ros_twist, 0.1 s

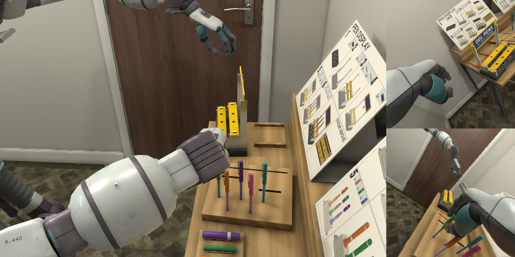R 732 -182 144, 14 31 -94, 13 93 33, 20, tips 21 42 153, 30 83 155, 6 82 155. L 750 440 195, 12 -4 -99, -92 36 -13, 32, tips 23 -65 146, 30 -117 155, 6 -118 155. Base. Camera 724 -938 769, -5 83 -56, 100 2 -6

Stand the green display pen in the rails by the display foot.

right_twist: {linear: {x: 0.000, y: 0.000, z: 0.000}, angular: {x: 0.00, y: 0.00, z: 0.00}}
right_gripper: {position: 0.008}
right_thumb: {thumb_x: 0.005, thumb_y: 0.049, thumb_z: -0.015}
right_index: {index_x: 0.005, index_y: -0.014, index_z: 0.000}
right_middle: {middle_x: -0.005, middle_y: -0.016, middle_z: 0.000}
left_twist: {linear: {x: 0.000, y: 0.000, z: 0.000}, angular: {x: 0.00, y: 0.00, z: 0.00}}
left_gripper: {position: 0.032}
left_thumb: {thumb_x: 0.000, thumb_y: 0.000, thumb_z: 0.000}
left_index: {index_x: 0.000, index_y: 0.000, index_z: 0.000}
left_middle: {middle_x: 0.000, middle_y: 0.000, middle_z: 0.000}
cmd_vel: {linear: {x: 0.000, y: 0.000}, angular: {z: 0.00}}
